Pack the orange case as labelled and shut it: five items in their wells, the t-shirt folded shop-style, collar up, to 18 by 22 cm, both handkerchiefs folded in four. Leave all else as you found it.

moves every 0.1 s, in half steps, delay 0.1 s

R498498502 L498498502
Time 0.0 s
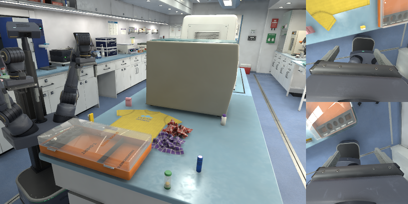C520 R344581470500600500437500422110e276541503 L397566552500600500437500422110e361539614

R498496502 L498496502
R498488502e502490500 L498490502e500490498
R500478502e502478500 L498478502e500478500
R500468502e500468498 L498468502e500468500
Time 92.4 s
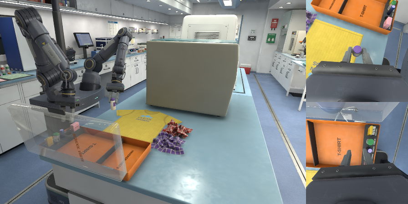C520 R395603470496597478401500517038e353483497 L434603539490577437401500515031e446501628

R550470477510466501500 L446498466500510500500
R547472479510468503500 L448498463500510500500
R547472479510468503500 L446498460500510500500
R552472477510466501500 L445498456498510500500
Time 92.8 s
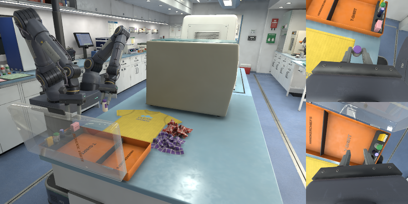C520 R407597465499599485400498492040e354485494 L422603531485577438403500524031e442498615

R548474477508468501500 L445498454498508500500
R549474479508468503500 L443498454500510500500
R547474481510468503500 L447498454500510500500
R545476483510466501500 L451498455500510500500
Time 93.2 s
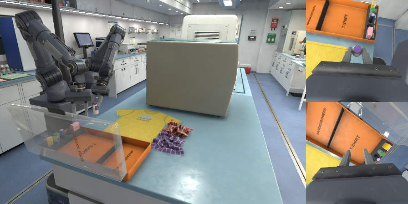C520 R418591459501600492405498468040e359488489 L410603520480577439405500531031e436497602

R539480487508468501500 L453498455498508500500
R539480489506468502500 L453498455498508500500
R535482488504468502500 L457498455500508500500
R535484490502466500500 L457498451500506500500
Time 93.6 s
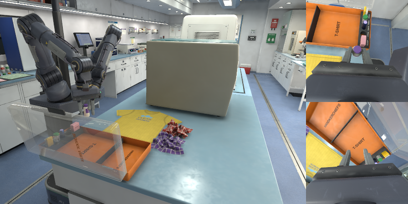C520 R427587456500600499416500446040e364492485 L400603510476577440407500537031e432499592

R533486492502466500500 L459500447500504500500
R533484492500466500500 L457502445500504500500
R531486492498468500500 L459502447498504500500
R528488494498466500500e515518485 L461502449498504500500
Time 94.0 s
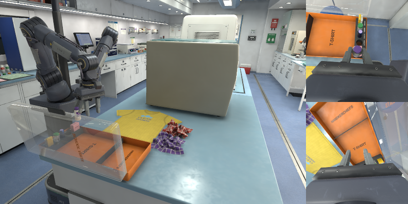C520 R434584453500600500432500426040e368496483 L391604498474577441408500540031e427503581

R526488494500466500500 L465502454500504500500
R522490495500466498500 L470504462500504500500
R520492497500466498500 L478506470
R514496499498468500500 L487508483498502500500
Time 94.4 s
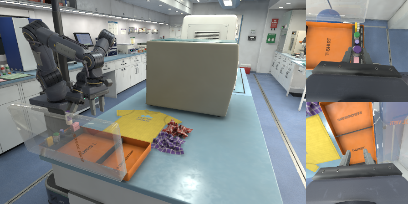C520 R440582451501600500454500411040e371499480 L385605488473577442410500543031e424507574

R512498501498466500500 L492514493
R512496503500466500500 L496520498
R510498503500468500500 L498528500
R508498503500470500500 L498530500
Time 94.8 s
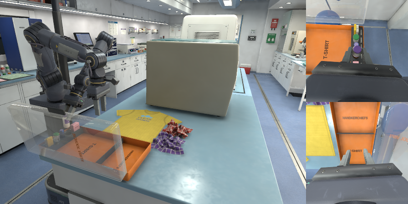C520 R443582451500600500477500403040e372501479 L383609486472577442410500543031e423510571

R504498504500476500500 L498528500
R502498506498482500500 L498522502
R500498506498486500500 L498514504
L500508504
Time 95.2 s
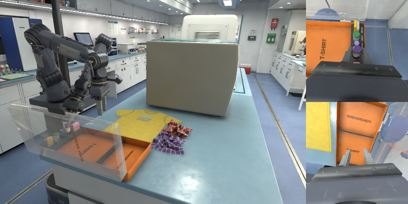C520 R444582451500600500495500400040e373502478 L383615485472576442410500543031e422513568

hold
R500498502
hold
hold
hold
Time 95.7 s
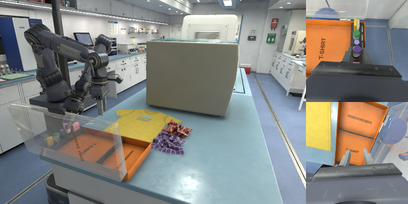C520 R444582451500600500496500400040e373502478 L383616485472576442410500543031e422513568

hold
hold
R500498504 L500496504
hold
hold
R498496504
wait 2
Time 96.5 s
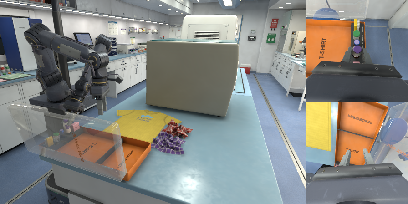C520 R444582452500600500496500400040e373502479 L383615485472576442410500543031e422513568

L500500506
L501502508
L502504506
L500508504
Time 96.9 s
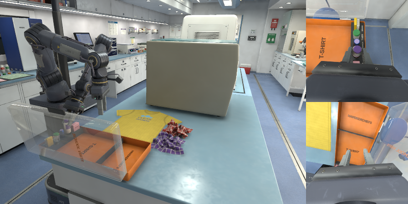C520 R444582452500600500496500400040e373502479 L384616486472576442410500543031e422513568

L500510504
L498508504
L498510504
L498510502
